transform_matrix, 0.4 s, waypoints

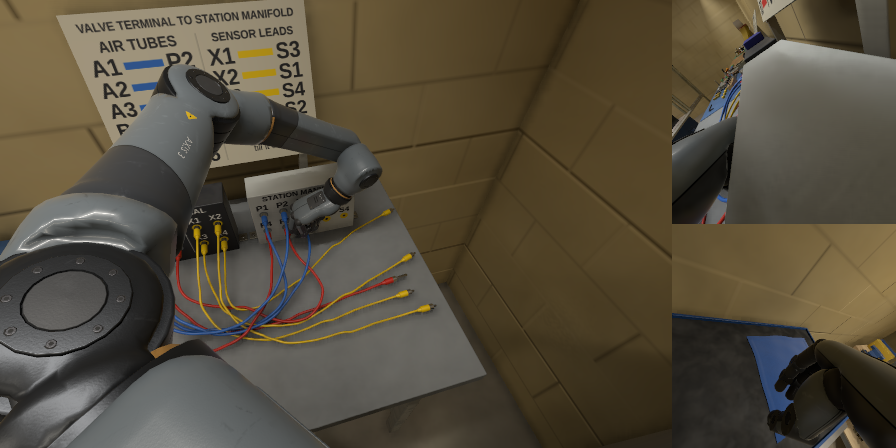R 348 -451 317, -1 1 -100, 3 -100 -1, 23, tips 17 27 123, 25 66 124, 6 66 125, -13 40 67. L 501 403 53, 2 12 -99, 80 -60 -6, 7, tips 16 -37 123, 25 -61 125, 6 -59 125, -13 -42 56. Base. Head 35 48. Camera 115 46 651, 55 38 -74, 57 -82 0
right matrix: 1.000 0.026 -0.007 0.348 0.026 -1.000 0.006 -0.451 -0.007 -0.006 -1.000 0.317; gripper: 0.023; thumb: 0.017 0.027 0.123; index: 0.025 0.066 0.124; middle: 0.006 0.066 0.125; ring: -0.013 0.040 0.067
left matrix: 0.604 0.796 0.019 0.501 0.790 -0.602 0.117 0.403 0.105 -0.056 -0.993 0.053; gripper: 0.007; thumb: 0.016 -0.037 0.123; index: 0.025 -0.061 0.125; middle: 0.006 -0.059 0.125; ring: -0.013 -0.042 0.056
base: 0.000 0.000 0.000
head: 0.612 0.839

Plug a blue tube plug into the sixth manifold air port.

right matrix: 1.000 0.026 -0.008 0.348 0.026 -1.000 0.007 -0.452 -0.007 -0.007 -1.000 0.316; gripper: 0.022; thumb: 0.016 0.027 0.124; middle: 0.006 0.067 0.124
left matrix: 0.605 0.796 0.018 0.501 0.789 -0.603 0.116 0.402 0.103 -0.056 -0.993 0.053; gripper: 0.014; thumb: 0.017 -0.029 0.123; index: 0.025 -0.065 0.125; middle: 0.006 -0.066 0.125; ring: -0.014 -0.042 0.064
head: 0.610 0.839
